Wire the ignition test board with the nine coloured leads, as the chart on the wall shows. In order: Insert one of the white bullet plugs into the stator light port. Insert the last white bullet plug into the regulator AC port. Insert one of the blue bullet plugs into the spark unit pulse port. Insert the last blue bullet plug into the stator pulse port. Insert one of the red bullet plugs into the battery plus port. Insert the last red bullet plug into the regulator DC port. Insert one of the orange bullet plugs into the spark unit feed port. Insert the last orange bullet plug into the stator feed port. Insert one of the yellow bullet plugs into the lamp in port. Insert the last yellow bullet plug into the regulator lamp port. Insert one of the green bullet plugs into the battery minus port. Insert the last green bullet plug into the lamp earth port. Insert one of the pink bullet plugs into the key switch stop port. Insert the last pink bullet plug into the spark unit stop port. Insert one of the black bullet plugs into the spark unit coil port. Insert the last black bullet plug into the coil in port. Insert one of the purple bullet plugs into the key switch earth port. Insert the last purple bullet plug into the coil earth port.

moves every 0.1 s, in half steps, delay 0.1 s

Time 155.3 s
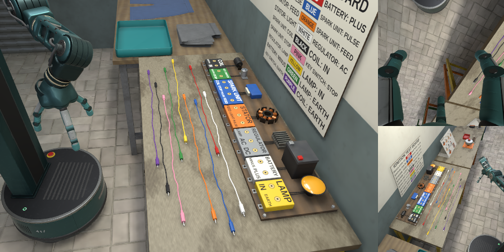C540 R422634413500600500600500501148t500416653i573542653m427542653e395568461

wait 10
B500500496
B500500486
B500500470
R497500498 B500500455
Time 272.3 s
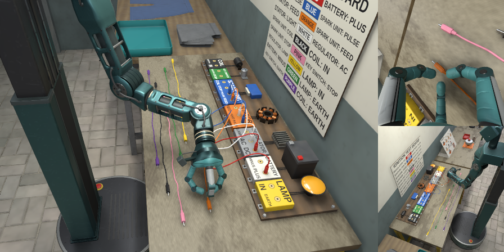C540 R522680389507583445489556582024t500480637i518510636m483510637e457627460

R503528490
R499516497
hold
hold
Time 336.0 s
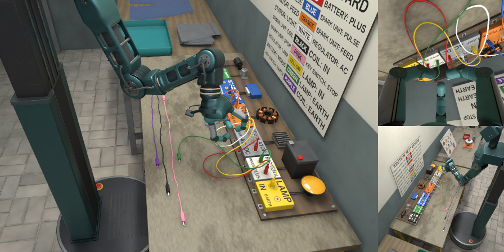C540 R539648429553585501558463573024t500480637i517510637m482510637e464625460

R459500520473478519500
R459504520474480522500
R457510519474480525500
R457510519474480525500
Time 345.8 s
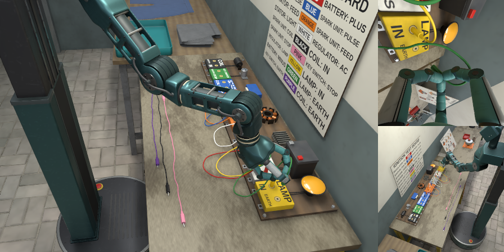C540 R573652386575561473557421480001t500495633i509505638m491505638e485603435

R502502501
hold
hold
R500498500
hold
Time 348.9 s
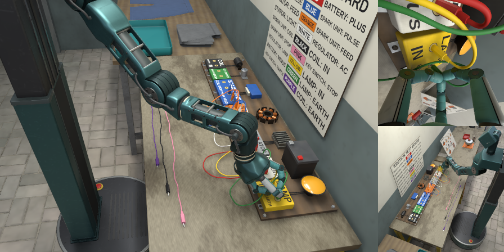C540 R573668386574561473558421480001t500495633i509505637m491505638e486615435

hold
R497514501
R496518502502500504500
R495526504
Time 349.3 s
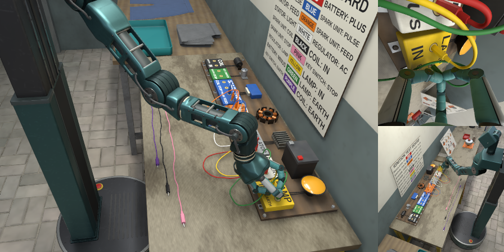C540 R573668386574561473558421481001t500495633i509505637m491505638e486615435

R494530503503500506500
R494530503
hold
R499512502500500500500
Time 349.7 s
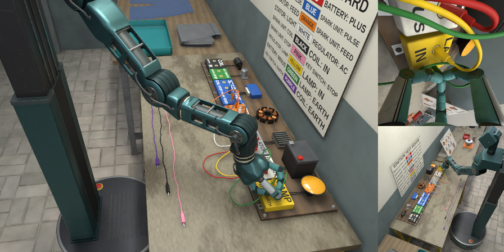C540 R573670386574562473559422480001t500495633i509505637m491505638e486614435

R502502501499500497500
R503500499
hold
R500500500
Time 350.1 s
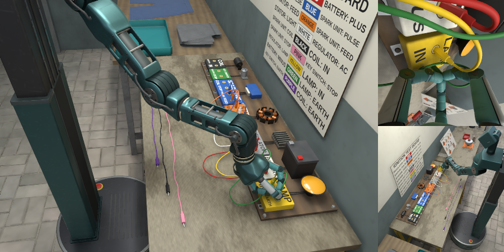C540 R573669386574561473558421480001t500495633i509505638m491505638e486615435

hold
hold
Rt500503497i487493488m513493488
Rt500493501i499499495m501499495
Rt500486503i507504498m493504498
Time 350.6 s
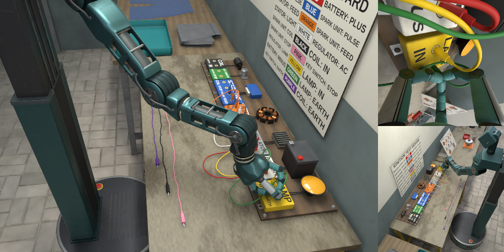C540 R573669386574561473558421480001t500495633i509505637m491505638e485615435

Rt500486503i508505499m491505499
Rt500488504i509505501m491505501
Rt500491503i504502501m496502501
Rt500492503i502501501
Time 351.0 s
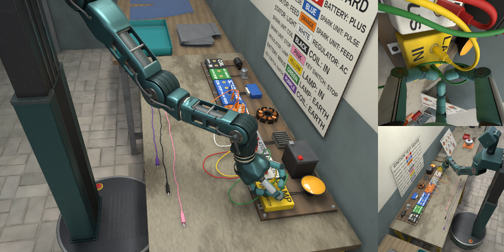C540 R573669386574561473558421480021t500483635i517510636m483510636e486615435

R496504502i501501501
R484496507t500494502
R471484514502502501500t500494502
R458464525503504502500t500496502
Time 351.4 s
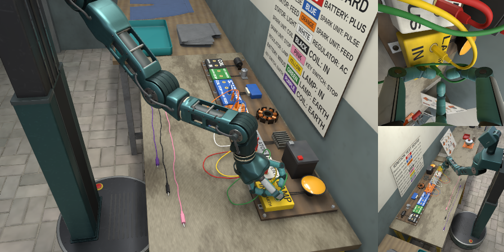C540 R571668387574562473558421480025t500478637i517510636m483510636e483618436

R448446535507506504500t500501500
R444438549510510503500t500504499
R446436559511514497500t500505498i499500500
R449448570509516489500
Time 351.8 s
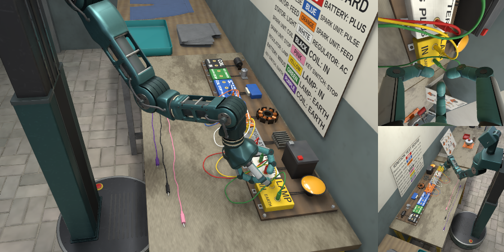C540 R561657395571564472558424473026t500478637i518510637m483510636e476626442

R448462579508516482500
R442476589513518477500
R437484595517520475500
R436494597522520478500
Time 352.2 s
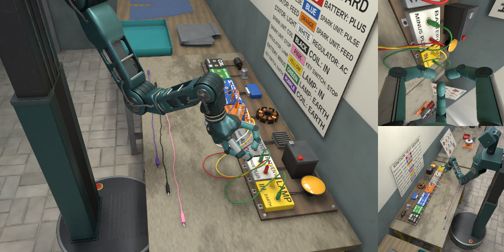C540 R550649411575557467544420460024t500480636i517510637m483510636e462636454

R435500594528520484500
R440504590532518488500
R443506587534518492500
R447506580537518496500
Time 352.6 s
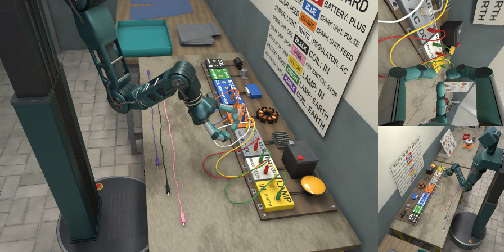C540 R537649430577555467528425440024t500480636i517510637m483510636e447642463

R450506575539516497500
R453506570538514501500
R455504567537514503500
R459504564538514506500
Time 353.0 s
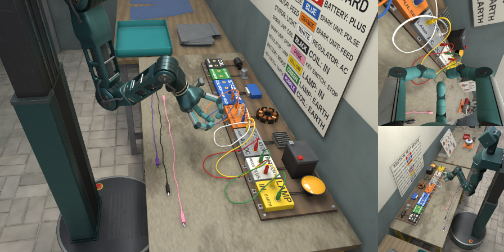C540 R526651445573563474519444420024t500480636i517510637m483510636e437643468

R460504562539512508500
R461504561538510510500
R460502558537510512500
R460502558536510514500
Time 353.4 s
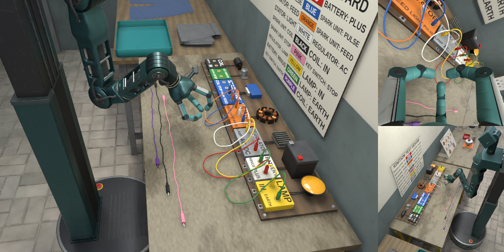C540 R518652459567572486514468406024t500480636i517510637m483510636e432643471

R463502557537508516500
R463502557536508518500
R463502557535506520500
R463504557533504523500
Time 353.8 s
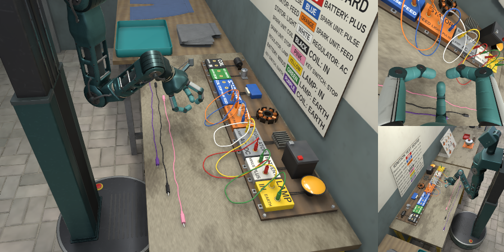C540 R510652471558582501510494401024t500480636i517510637m483510636e428643472

R463504557532500525500
R463504557531498527500
R461504556530496529500
R461506556529494530500
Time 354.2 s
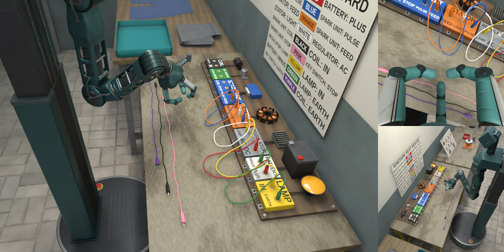C540 R501653483542588520508518402024t500480636i517510637m483510636e427643472

R460508558527492529500
R460510558524488530500
R460514558523482529500
R461522556519478527500
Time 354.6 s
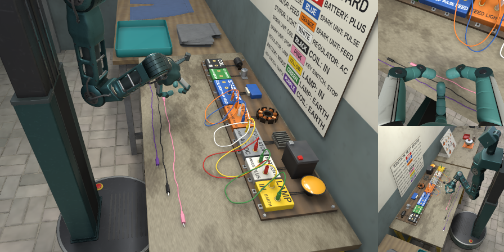C540 R493655496521590538509537407024t500480636i517510637m483510636e427643472

R461534556517476526500
R461550556517478526500
R467564555518482524500
R475570543513488517500
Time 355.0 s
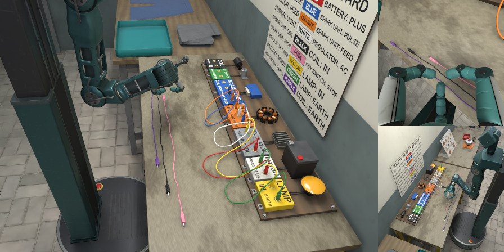C540 R484663508498586551515550415024t500480636i517510637m483510636e425643471

R486564529508496509500
R494540515
R498516503
hold
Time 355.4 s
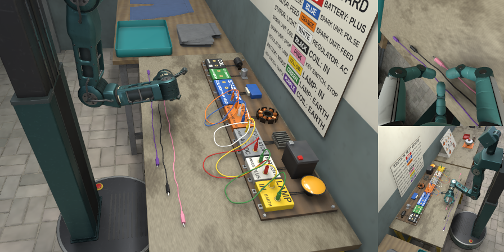C540 R481674513490583555514556418024t500480636i517510637m483510636e423643471

hold
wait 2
R500498500
hold
hold
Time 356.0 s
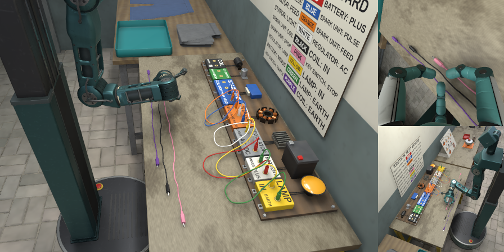C540 R481674513491583555514556418024t500480636i517510637m483510636e423643471

hold
R498514512
R497528526
R497538530500502500500
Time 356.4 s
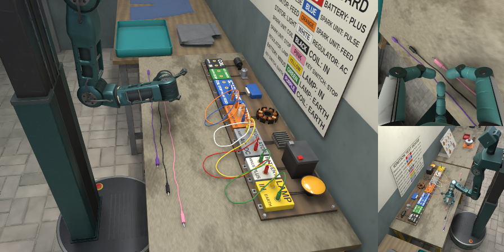C540 R481676516491583555514556418024t500480636i517510637m483510636e423642470

R496540528
R496536519
R499530511
R500516504
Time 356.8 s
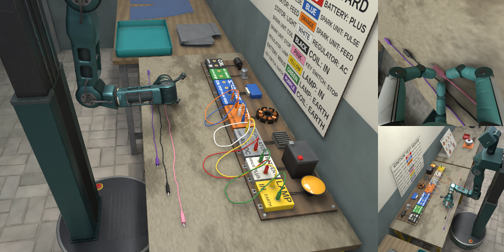C540 R480684520491583555513556418023t500480636i517510636m483510636e422642470

hold
Rt500504500i496498500m503498500
Rm503498501
Rt500504500
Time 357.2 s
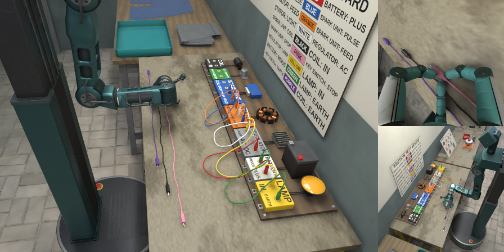C540 R480684520491583555513555418018t500483636i515508636m485509636e422642470

R500506500502500501500t500504500i496498500m503498501
Rt500504500i496498500m504498500
Rt500504500i496498500
Rt500504500i496498500m504498500
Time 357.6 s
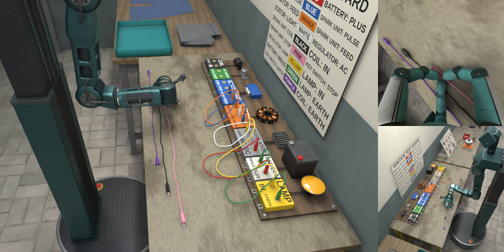C540 R480684520491583555513556418009t500487636i511506636m489507636e422642470

R501504503t500499500i501500500m503498501
Rt500502499i497498498m503499499
Rt500503498i495497496m504498496
R502500501t500504498i494497496m504497496
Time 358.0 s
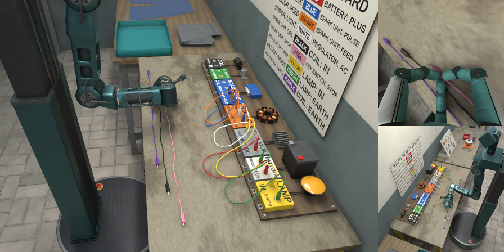C540 R480684520491583555513556418007t500488635i510506636m490506636e422642470

R502490501i493496496m505497496
R502480501t500503499m506496496
R500474500t500503499i493496495m507496495
R500470500i492496494
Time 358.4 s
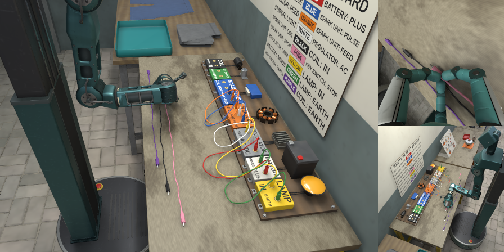C540 R480681520491583555513556418005t500491634i509505637m490506636e422642470

R500466500t500503498i492495493m508495493
R500472500i491495493m509495493
Rt500503499i490494493m510494493
Rt500503499i489494492
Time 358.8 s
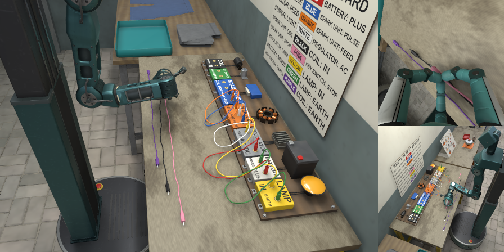C540 R480676520491583555513556418003t500493633i509505636m490506636e422642470

Rt500504498i489493491m511494491
Rt500505498i487493490m512493491
R501486503498498496500m513493490
R504464505493492492500t500505497i486492488m514492489
